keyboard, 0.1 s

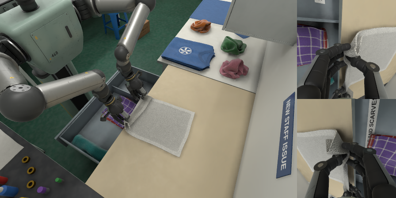R -160 766 417, 37 91 -18, -79 41 46, 2, tips 0 -8 143, 23 -1 143, 0 12 147, -23 3 144. L -75 767 569, 33 92 -20, 81 -39 -44, 2, tips 0 7 142, 23 0 142, 0 -13 147, -23 -2 144. Base. Camera 1592, -4 81 59, 100 4 0

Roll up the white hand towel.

R> d2 r2 s1 i1 j2 x2 L> d2 r2 s1 i1 j2 x2
